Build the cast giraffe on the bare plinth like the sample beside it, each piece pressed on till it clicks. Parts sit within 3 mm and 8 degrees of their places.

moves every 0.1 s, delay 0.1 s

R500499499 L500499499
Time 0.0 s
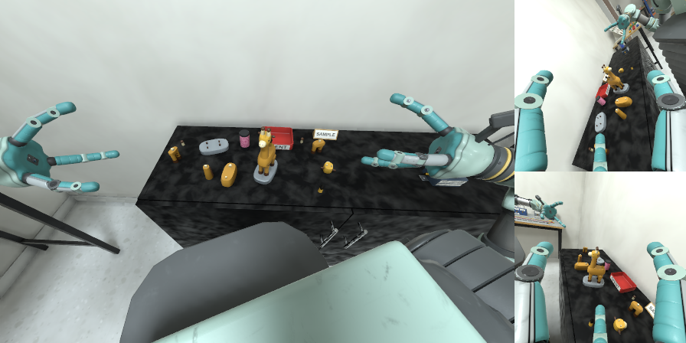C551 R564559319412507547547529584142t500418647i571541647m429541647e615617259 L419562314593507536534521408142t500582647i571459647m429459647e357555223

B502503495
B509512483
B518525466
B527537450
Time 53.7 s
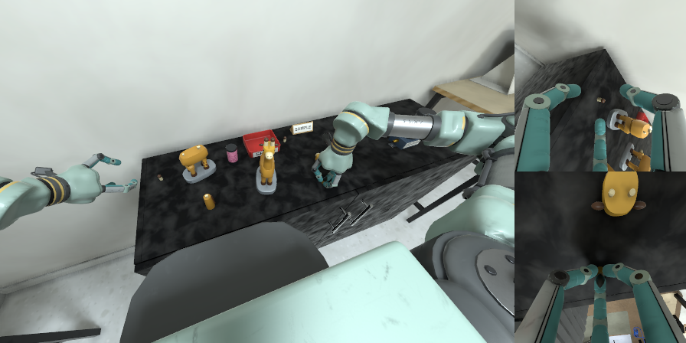C551 R560623341500600500591500459009t500487646i511506646m490506646e622554310 L398605331510567573485428568067t500542647i535479646m464479646e357556227

hold
Ri494497497m506496496
hold
hold
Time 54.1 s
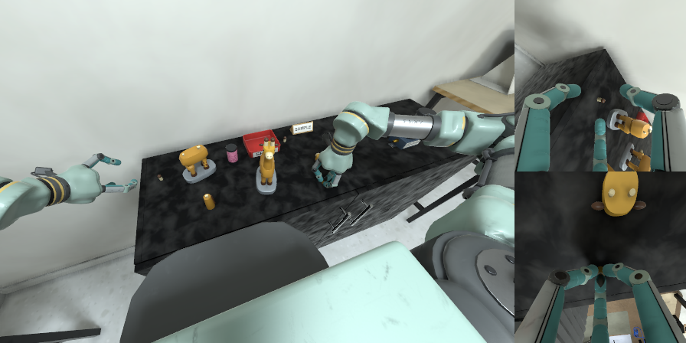C551 R560623341500600500591500459009t500488646i511506646m490506646e622554310 L398605331510567573485428568067t500542647i535479646m464479646e357556227

R496487499501500500500t500505498
R489474501503500501500i493497497
R473459506511500506500
R456451514519500511500i493496496m507496496
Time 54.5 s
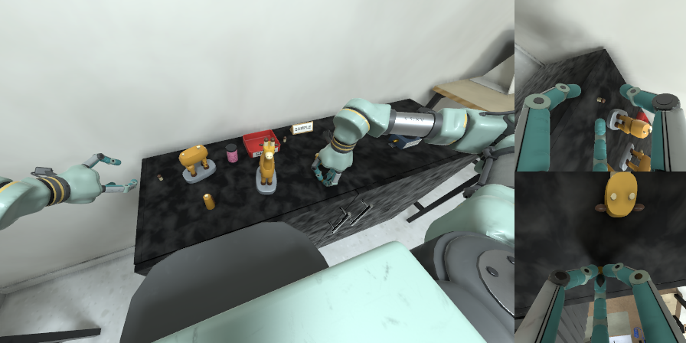C551 R558620341499600502591501459008t500488646i511506646m490506646e622554310 L398605331510567573485428568067t500542647i535479646m464479646e357556227

R442451526528499519500t500506497
R434456537533499526500e493497508
R432463547534498532500i492496496m508495496 Le500497502
R432469553533498535500
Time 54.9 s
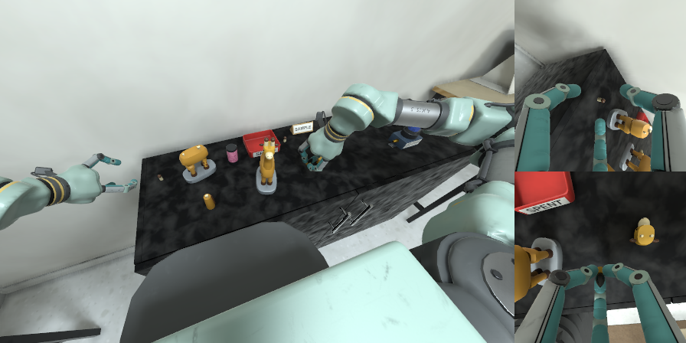C551 R542606350482594528589528464008t500488646i511506646m490506646e620551313 L398605331510567573485428568067t500542647i535479646m464479646e357556227

R430473555527497534500
R427476554521496531500
R421478546511495525500
R415479535502495518500
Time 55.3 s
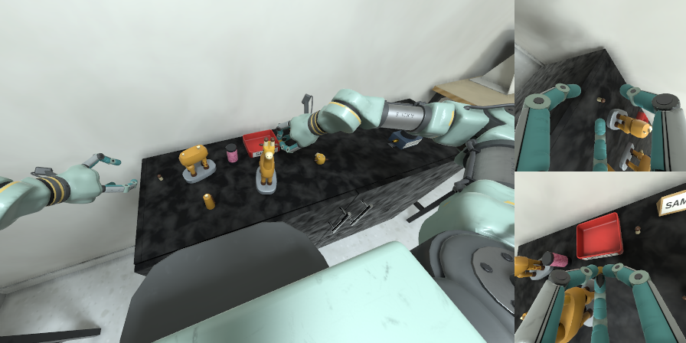C551 R520598367453572550574563479008t500488646i511506646m490506646e616555316 L398605331510567573485428568067t500542647i535479646m464479646e357556227

R410480516490495507500e428495554
R408480497481495497500e412479557
R408482477474495485500e393461554
R410483462471496475500
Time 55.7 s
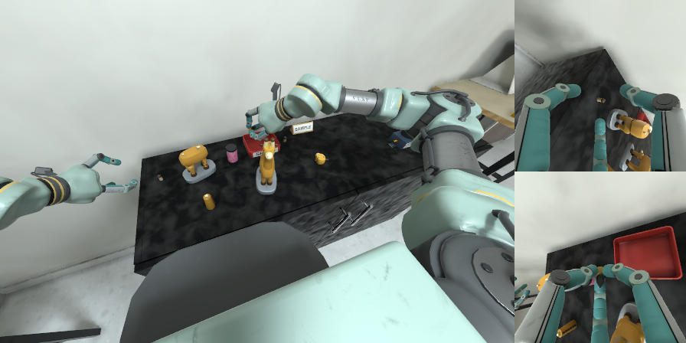C551 R494593372444572541570567476008t500488646i511506646m490506646e598556330 L398605330510567573485428568067t500542647i535479646m464479646e357556227

R412485452471497467500
R415487448473498463500
R417489450477498463500
R419491455482499465500
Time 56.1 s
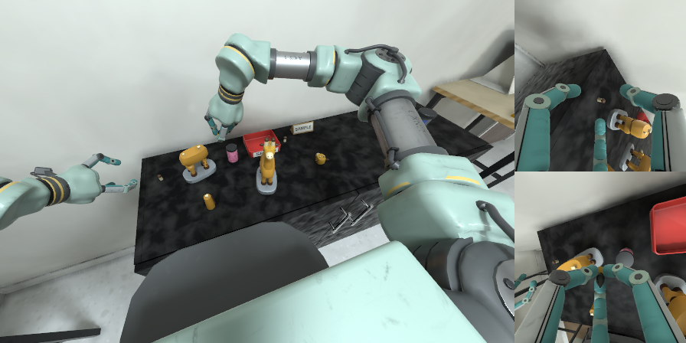C551 R469590359470594515587533463008t500488646i511506646m490506646e562540343 L398605330510567573485428568067t500542647i535479646m464479646e357555227

R427495465488499473500
R437500476493500481500
R455506486
R474511494
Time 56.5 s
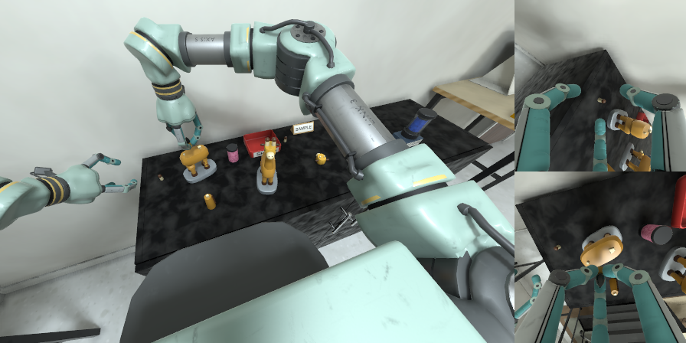C551 R448589349498600501592502462008t500488646i511506646m490506646e522529336 L399605330510567573485428568067t500542647i535479646m464479646e358555227

R489511498
R498509500500500500500
R500506500
R501503499
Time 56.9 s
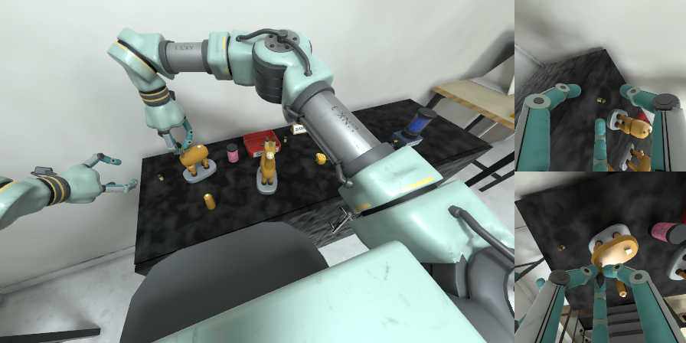C551 R443592348501600500592499461008t500488646i511506646m490506646e512531333 L399605330510567573485428568067t500542647i535479646m464479646e358555227

hold
hold
Ri493495496
hold
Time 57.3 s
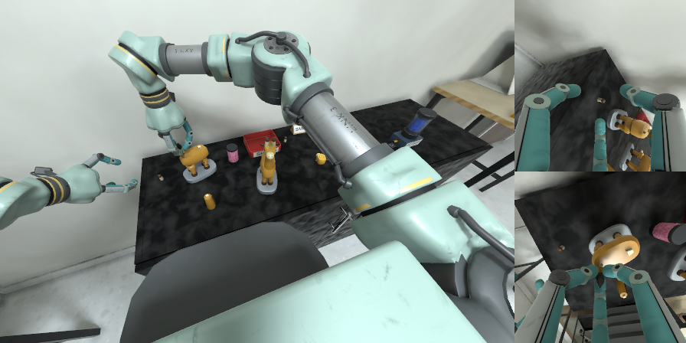C551 R443593348501600500592499462008t500488646i511506646m490506646e512532333 L399605330510567573485428568067t500542647i535479646m464479646e358555227

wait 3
R502499499
R503499499
hold
hold
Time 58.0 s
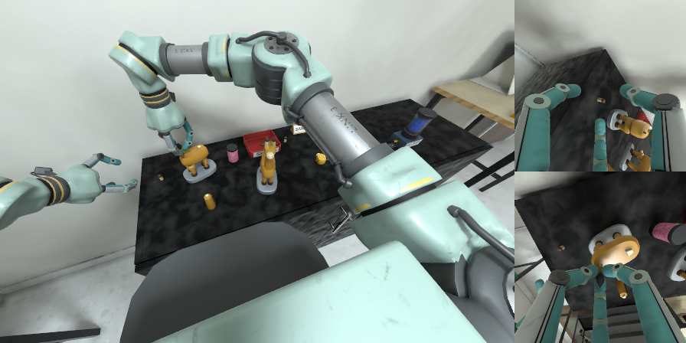C551 R443593348501600500592499461008t500488646i511506646m490506646e512532333 L399605330510567573485428568067t500542647i535479646m464479646e358555227

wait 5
R502499500
R502500500
R502502500
R502504500
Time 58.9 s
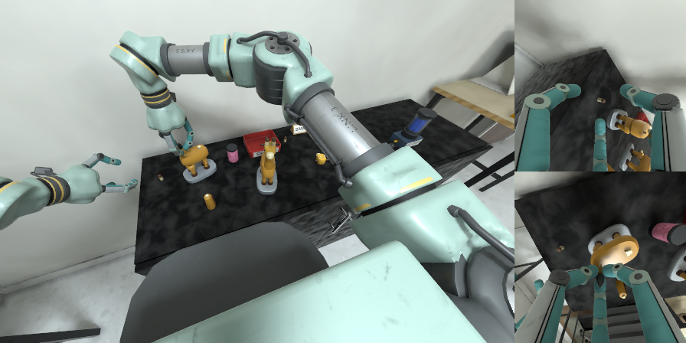C551 R443593349501600500592499461008t500488646i511506646m490506646e512532333 L399605330510567573485428568067t500542647i535479646m464479646e358555227

R502505499
R502506499
R502506499
R501506499
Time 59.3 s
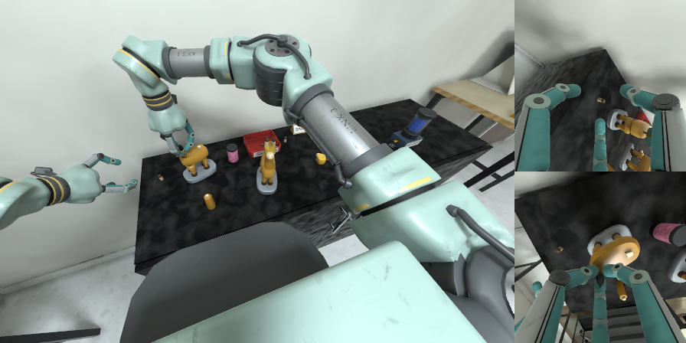C551 R444595349501600500592499461008t500488646i511506646m490506646e512533333 L399605330510567573485428568067t500542647i535479646m464479646e358555227

R501506499
R501507499
R502507499
R502507499
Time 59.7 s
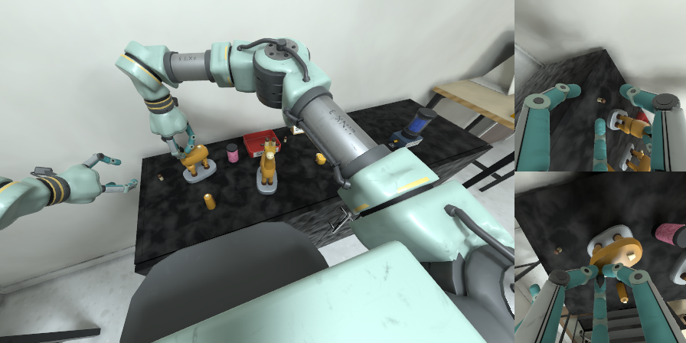C551 R443597349501600500592500461008t500488646i511506646m490506646e512534334 L399605330510567573485428568067t500542647i535479646m464479646e358555227

R502508499
R502510499499500500500i493497496m508494495
R502511499
R502513499
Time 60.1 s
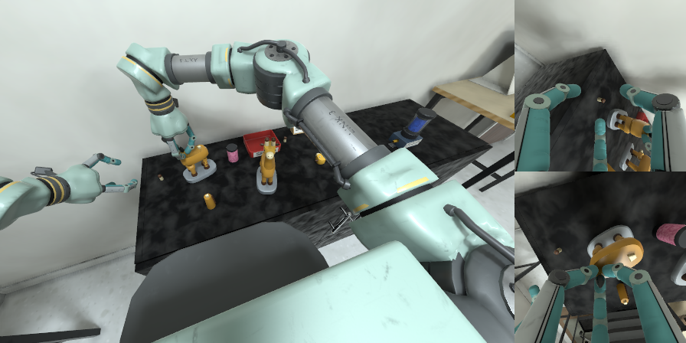C551 R443598349500600500592500461008t500488645i511506645m490505645e512535334 L399605331510567574485428568067t500542647i535479646m464479646e357555227

R502515499i492496496m508496496
R501499500500500500500
R502499499
hold
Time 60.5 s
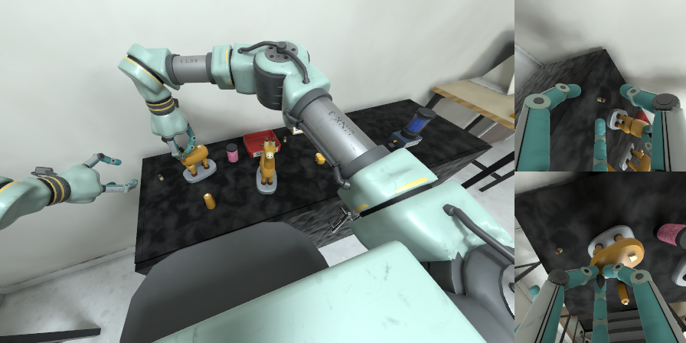C551 R443598349500600500592501461008t500488645i511506645m490506645e512535335 L399605331510567574485428568067t500542647i535479646m464479646e357555228

hold
R502500499
hold
R502500499t500504499i495497498m505497498 L506497498t500499500m500501500
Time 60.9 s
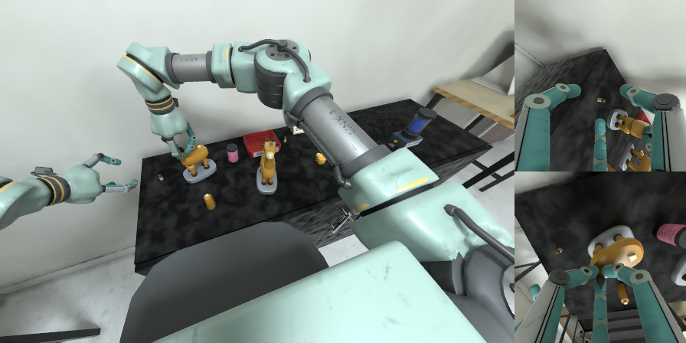C551 R443597349500600500592500462008t500488645i511506645m490506645e513535334 L399605330510567573485428568067t500542647i535479646m464479646e358555227

R502498499t500501500i499499500m501499500 L519496496498499500500t500495499i494504499m506504499
R501496500t500499500i501501500m499501500 L537493494494499499500t500499500i499501500m501501500
R501495500t500497500i502501500m498501500 L560490491487498495500t500496500i495503500m505502500
R501489500t500496499i503502499m497502499e496499498 L578487488481496491500t500488498i486508497m514508497e513485561
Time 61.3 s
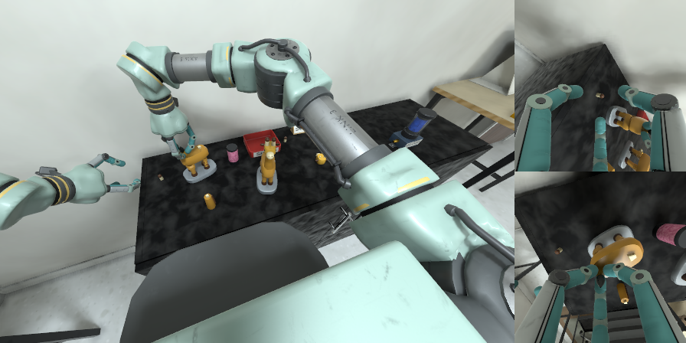C551 R443597349500600500592500461011t500487646i512507646m489507646e513535334 L404604329510569572484430570061t500539646i533481646m466481646e358555229

R502476499t500493500i506503500m494503500e497486495 L590487485479495485500t500498500i498501500m502501500e518484570
R505463500501500504500t500485501i514508501m486508501e509481499 L594487483475493484500i503498501m498499501
R512456503504500514500t500478501i520511501m480511501 L593488484468491489500t500506501
R521459507507500526500t500477501i520512501m479512501 L588489485460491497500
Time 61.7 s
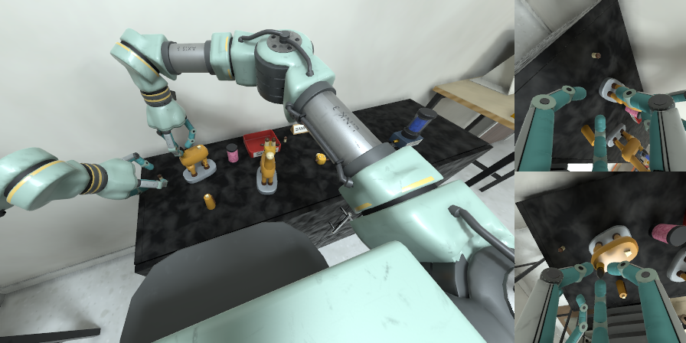C551 R443591349499600500592502461031t500476646i520512646m480512646e513532333 L430601325517581556472449581054t500536646i530483646m470483646e362551247

R529468511510500537500t500484500 L582491488456491507500
R534478513513500544500 L576494490456492513500
R538485514516500548500 L567500490463494515500
R542489515519501547500 L556505490473496513500
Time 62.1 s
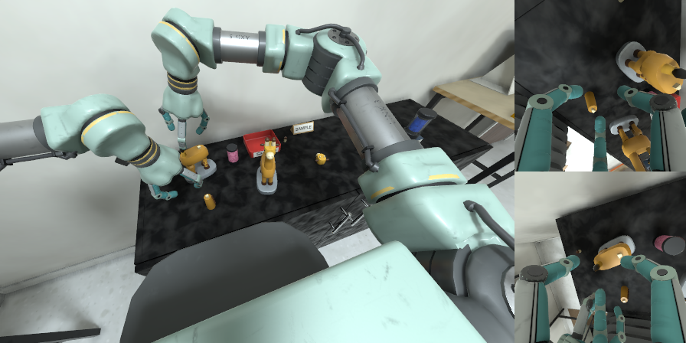C551 R450582353465593511585537463070t500457647i537522646m463521647e536532341 L453600321509598519464486592059t500537646i533481647m468481646e380540277

R552493519520502539500i501500500 L537510491
R563496525520503527500 L520512494
R573501531518504514500 L508511497
R575505535515504504500 L502509498499500500500
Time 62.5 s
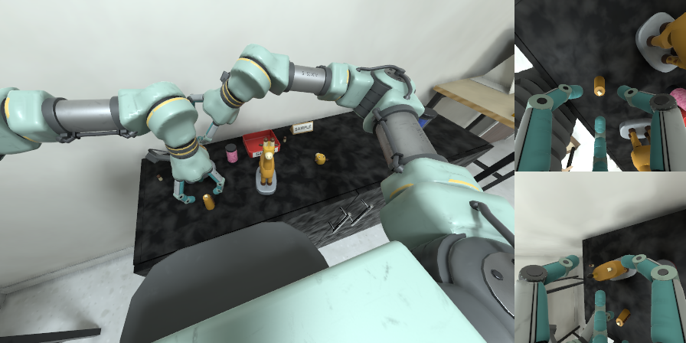C551 R464579360433568528563573473071t500456647i538522646m462522647e568549342 L463603318500600501463499593059t500537646i533481647m468481647e397537292

R566508532510504499500
R552508526 L499503499
R533506515502501499500
hold
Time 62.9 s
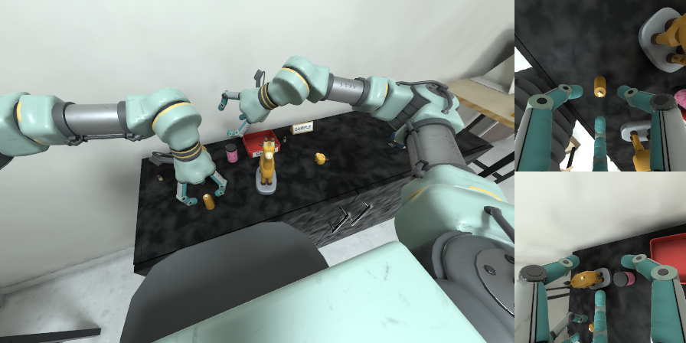C551 R483582370433564538561576479071t500456647i538522646m462522647e589553335 L464605318500600500463500593059t500537646i533481647m468481647e398538293

R506500502
hold
hold
hold
hold
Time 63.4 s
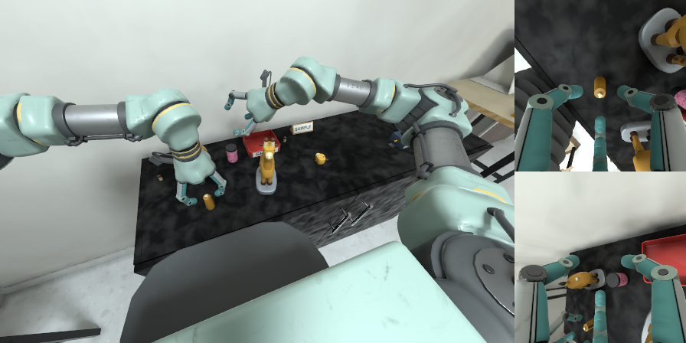C551 R486582371433564538561576479071t500456647i538522646m462522647e593554333 L464605318500600500463500593059t500537646i533481647m468481647e398539293

hold
R498499498
hold
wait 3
L499508498t500496500i496503500m504503500
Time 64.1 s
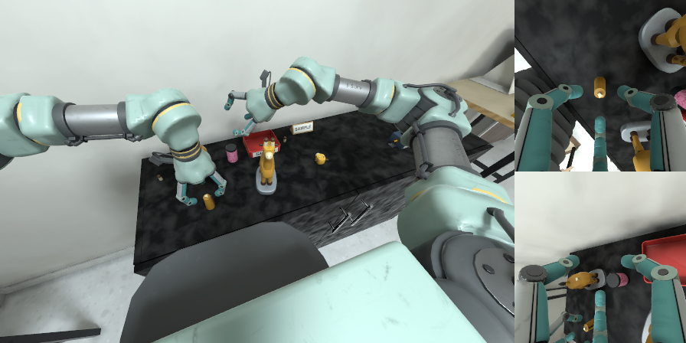C551 R486582371433564538561576479071t500456647i538522646m462522647e593554333 L464605318500600500463500593059t500537646i533481647m468481647e398539293

R499498499 L499518498t500489500i489506500m510506500
L498525498t500489500m510506500
L498526499t500499500i497502499m503501499
L499521499t500494498i491505497m509505497
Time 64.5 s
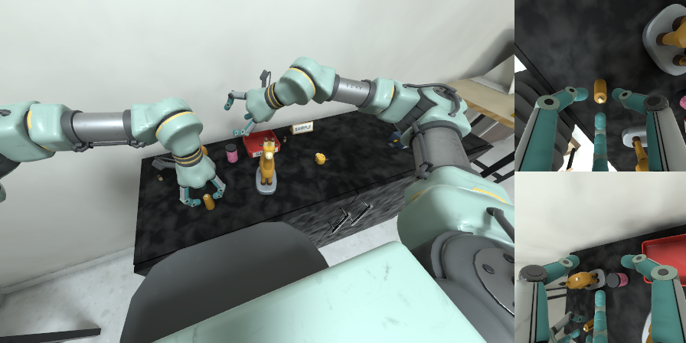C551 R486582371433564538561576479071t500456647i538522646m462522647e593554333 L464610318500600500463500593039t500528646i524486647m476486647e398541294

L499516498t500499500i498501499m502501499
L500510498t500492498i491505497m509505497
Lt500489497i487508495m513507495
Lt500501501i501500501m499499501
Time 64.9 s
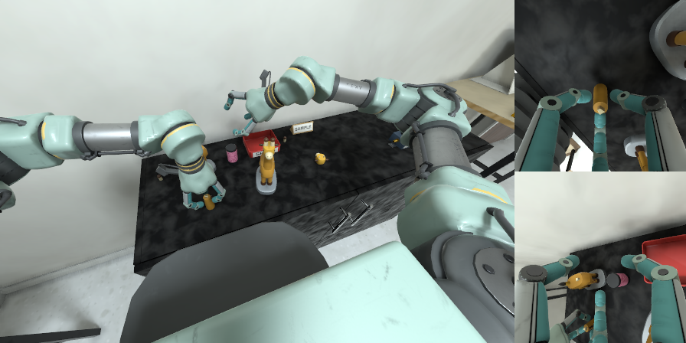C551 R486582371433564538561576479071t500456647i538522646m462522647e593554333 L463615318500600500463500593029t500524645i518489644m481489644e398545294

Lt500497500i497502500m503502500
Lt500506503i509495504m491495504
Li506496503m494497503
Lt500499501i500500502m499500502
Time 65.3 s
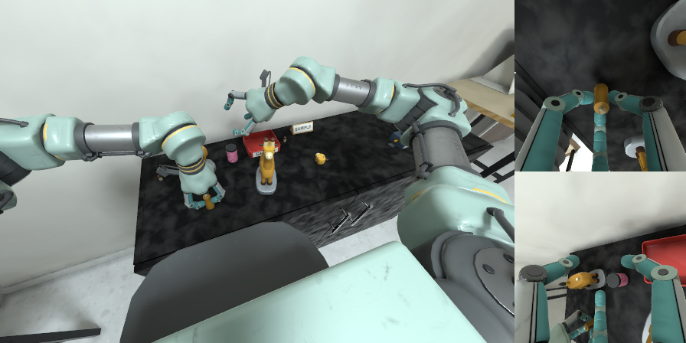C551 R486582371433564538561576479071t500456647i538522646m462522647e593554333 L463615318500600500463500593027t500523646i518490645m482489645e398546294

Lt500488500i491505500m509505500
Lt500495499i494503498m505503498
Lt500498500i497501500m502501500
Lt500497498i496503498m504502498
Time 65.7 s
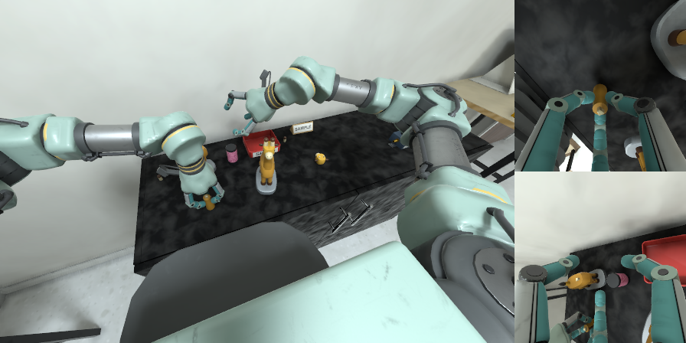C551 R486582371433564538561576479071t500456647i538522646m462522647e593554333 L463615318500600500463500593020t500518647i516491647m484491646e398546294

Lt500490496i488507494m511506495
Lt500485493i482511489m518510490
Lt500484493i481511489m519511489
Lt500485493
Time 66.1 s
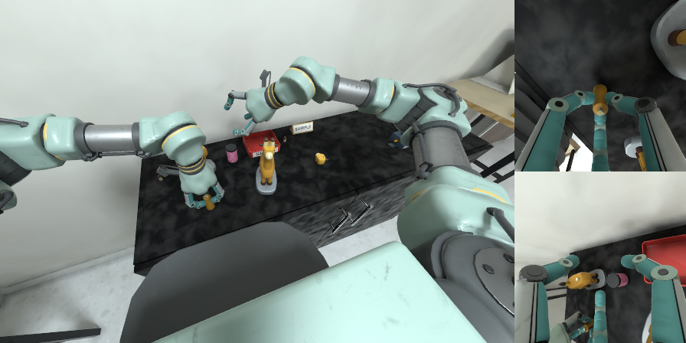C551 R486582371433564538561576479071t500456647i538522646m462522647e593554333 L463615318500600500463500593017t500516646i514492646m485491646e398546294

hold
hold
L499488501500503500500
L498476505500509500500
L496463512500524500500
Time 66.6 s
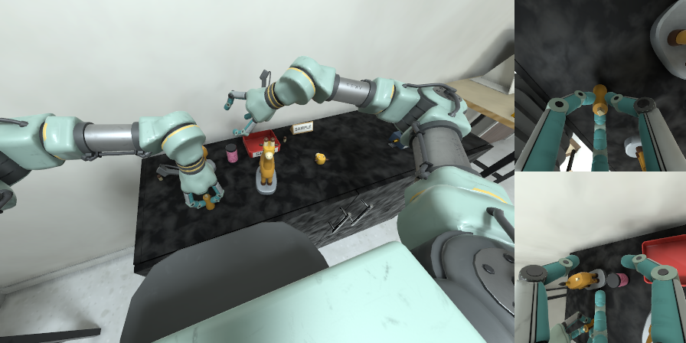C551 R486582371433564538561576479071t500456647i538522646m462522647e593554333 L463614318500600500464500593017t500516646i514492646m486491646e398546294

L495457518500541501500
L494458522500555501500
L493462523500563500500
L493468523500567500500
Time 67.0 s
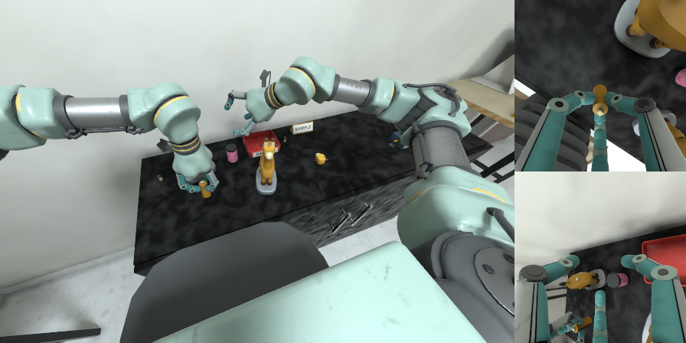C551 R486582371433564538561576479071t500456647i538522646m462522647e593554333 L462603323499600500502500600017t500516646i514492646m486491646e399536293

L492472523500568500500
L493475522500569500500
L493476522500569500500
L493478522500569500500
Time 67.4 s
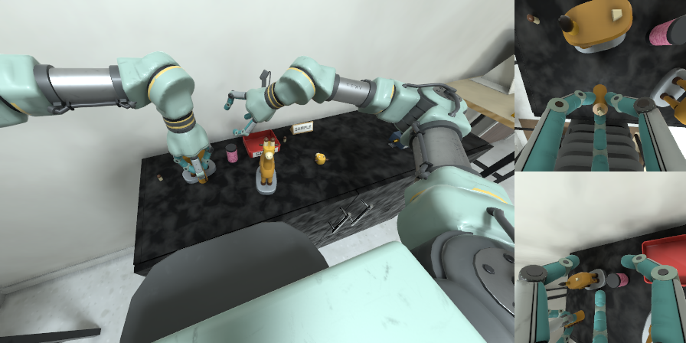C551 R486582371433564538561576479071t500456647i538522646m462522647e593554333 L460595330499600500565501576017t500516646i514492646m486491646e402527292

L493478523500569500500
L492479524500570500500
L492480524500570500500
L492480526500570500500
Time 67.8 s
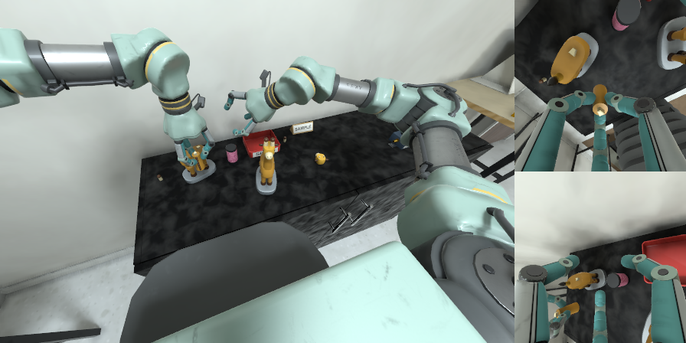C551 R486582371433564538561576479071t500456647i538522646m462522647e593554333 L458589338499600500599501516017t500516646i514492646m486491646e405521292

L492480527499569500500
L490479531499568500500
L490480534500565500500
L489485534500553500500
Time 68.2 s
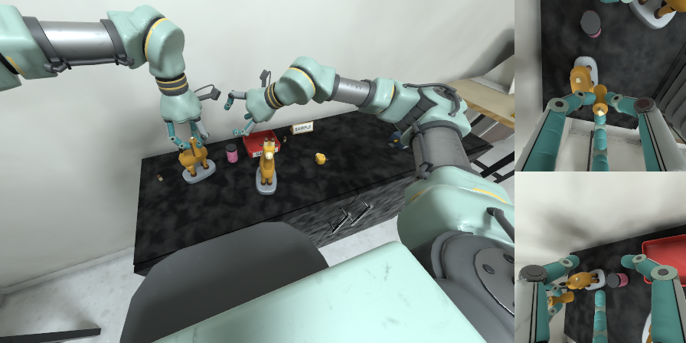C551 R486582371433564538561576479071t500456647i538522646m462522647e593554333 L456583346499600499586500449017t500516646i514492646m486491646e410517293

L491492531500540500500
L492500522500524500500
L496507512
L497509505
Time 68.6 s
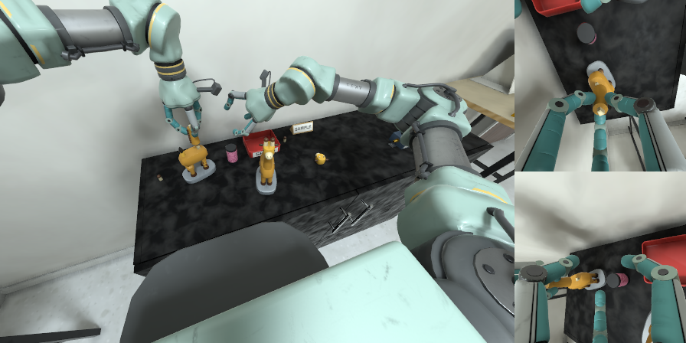C551 R486582371433564538561576479071t500456647i538522646m462522647e593554333 L453581355499600499558500419017t500516646i514492646m486491646e416517295

L499508501
L499505499
hold
hold
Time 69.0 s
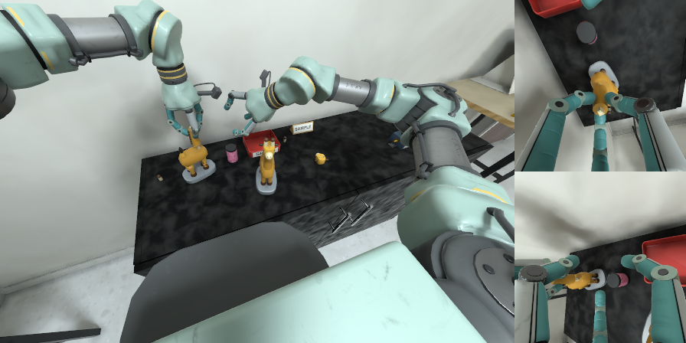C551 R486582371433564538561576479071t500456647i538522646m462522647e593554333 L453584356499600499556500417017t500516646i514492646m486491646e416519296

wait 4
L499499498
hold
hold
L499499498
hold
hold
hold
L500500498500499499500
L500502498
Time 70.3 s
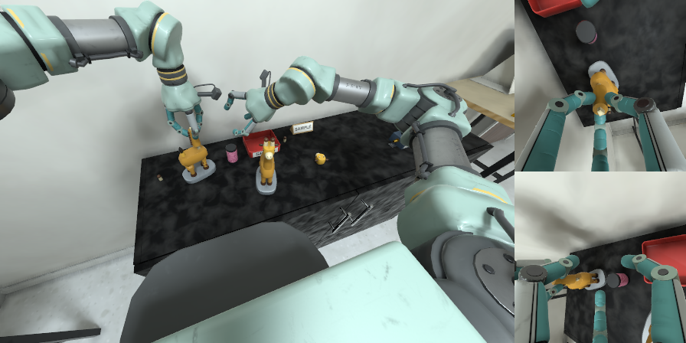C551 R486582371433564538561576479071t500456647i538522646m462522647e593554333 L453584356499600499556500417017t500516646i514492646m486491646e416519296

L500504498
L500505499500500499500
L500506499
L500506499
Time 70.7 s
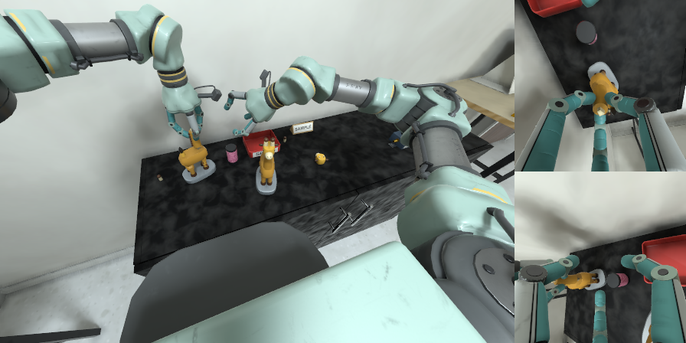C551 R486582371433564538561576479071t500456647i538522646m462522647e593554333 L453585356500600499557499418017t500516646i514492646m486491646e415520297

L499506498
L499506498
L499506498
L499507498
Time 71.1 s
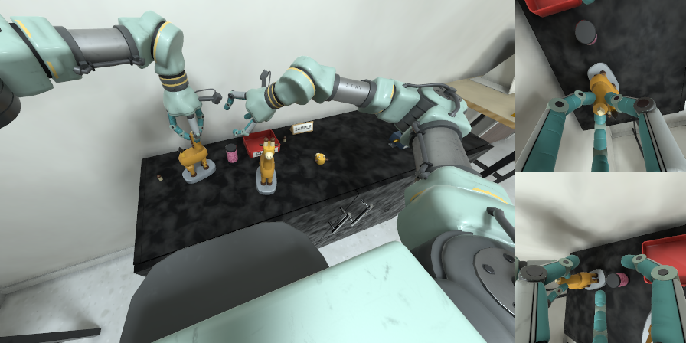C551 R486582371433564538561576479071t500456647i538522646m462522647e593554333 L453588356501600499557499418017t500516646i514492646m486491646e415521297

L499507498
L499507498
L500508498
L499510499
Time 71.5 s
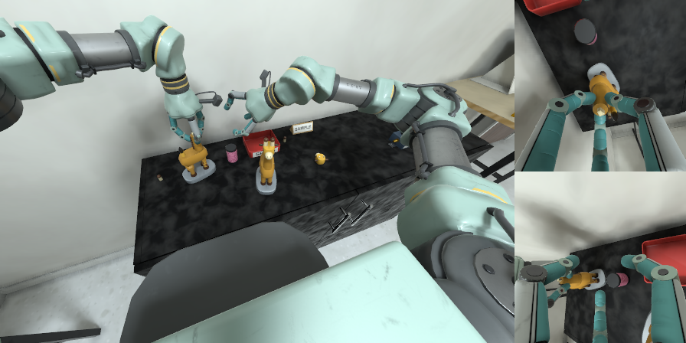C551 R486582371433564538561576479071t500456647i538522646m462522647e592554334 L453589356501600500557499418016t500516646i514492646m486491646e414522297

L499511499
L499513498
L499515498
L499499499500500500500
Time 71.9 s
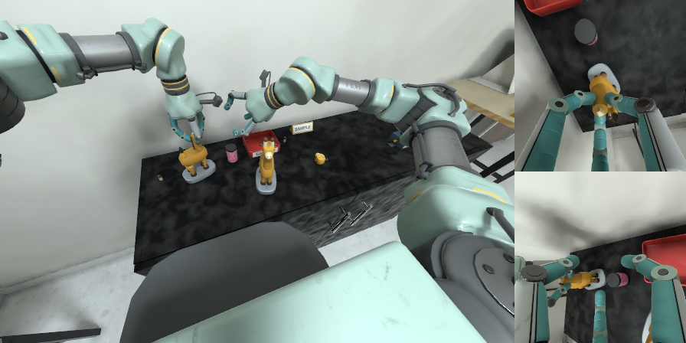C551 R485582371433564538561576479071t500456647i538522646m462522647e592554334 L453590357501600500557500418016t500516646i514492646m486491645e414523298

L499499499499500500500
hold
hold
hold
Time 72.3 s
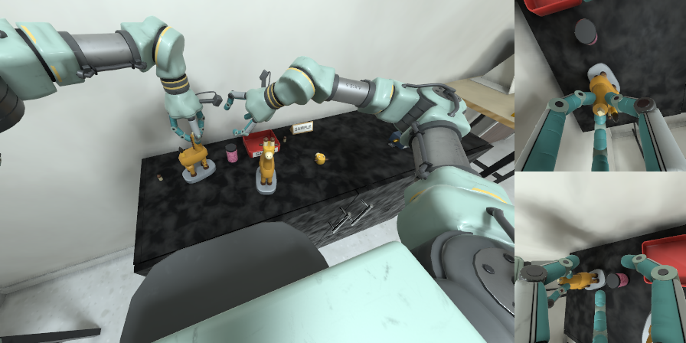C551 R485582371433564538561576479071t500456647i538522646m462522647e592554334 L453589357501600499557499418016t500516646i514492646m486492645e415523297

hold
R507490498 L499499498t500489495i486508492m514508493
R517484497501500499500 L499498498t500496499i495503498m505503498
R538485495503502498500 L499497498t500501500i501500500m499500500
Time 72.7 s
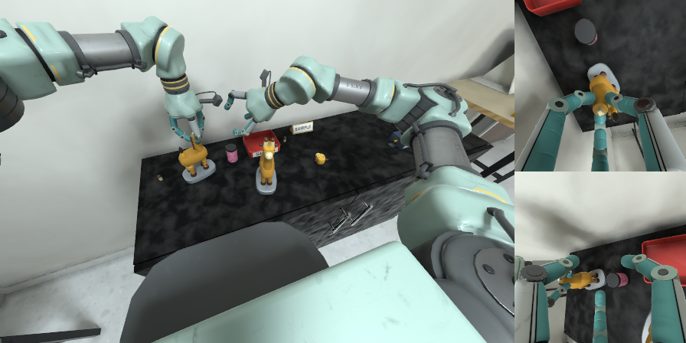C551 R486581371433564538561576479071t500456647i538522646m462522647e593554333 L453589356501600499557499418017t500516646i514492646m486491646e415522297

R558493493506503496500 L499493498t500502500i502499500m498499500
R574506491510506493500 L500481498t500503500i503498500m497498500
R583516490513508489500 L500468496501500499500t500504499i503498499m497498499
R586525490514509486500 L502464485506500496500t500512500i511494500m489494500
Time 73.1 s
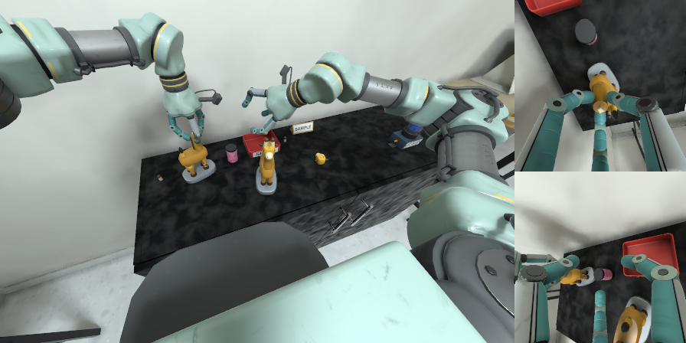C551 R503580370438564544564575482071t500456647i538522646m462522647e604552326 L453587356501600499557499418023t500519647i517490646m483490646e415522297

R584529490511509484500 L504470472512500492500t500513500i512493500m489494500
R574528492503507481500 L504487461519500486500m490495501
R562526494493505478500 L505503456524500482500t500505500m495497501
R552522496485504476500 L506516454527500479500
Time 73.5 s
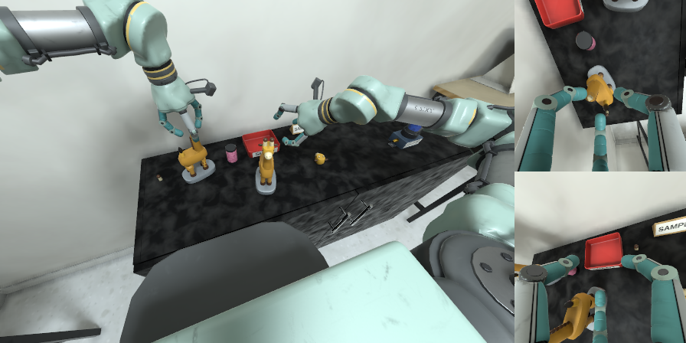C551 R527588368453568556574565483071t500456647i538522646m462522647e619554312 L454579350508599511557505418048t500532646i528484646m473484646e406517291

R547522498477503474500e494486507 L507528451530500476500
R546522498471502473500 L509536447532500474500
R548524498466501472500 L511537447529501476500
R550526497461501472500 L512533451522501481500e458554463
